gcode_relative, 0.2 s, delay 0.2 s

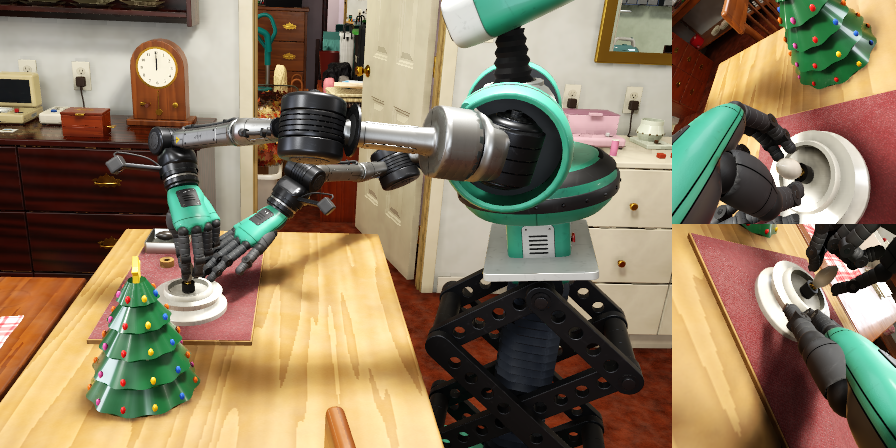R 495 164 21, 10 0 -99, 58 81 6, 29, tips 56 104 74, 26 144 96, 4 154 102, -18 145 97, -40 123 85. L 561 296 87, -1 0 -100, 71 -71 -1, 29, tips 15 -25 124, 24 -69 125, 6 -68 125, -10 -40 66, -21 -39 59. Base. Camera 55 1198 545, 25 -91 -34, -96 -28 4

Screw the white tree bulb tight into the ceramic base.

T1 G91 G1 X0.0 Y0.0 Z0.0 A0.0 B0.0 C0.0 S14.0
T2 G91 G1 X0.1 Y-0.7 Z-0.3 A0.0 B0.0 C-0.3 S15.4
T2 M100 (thumb) 0.0 2.4 0.1
T2 M100 (index) 0.1 -1.0 0.1
T2 M100 (middle) 0.0 -1.3 0.2
T2 M100 (ring) 0.0 -1.1 0.1
T2 M100 (little) 0.5 1.0 0.7
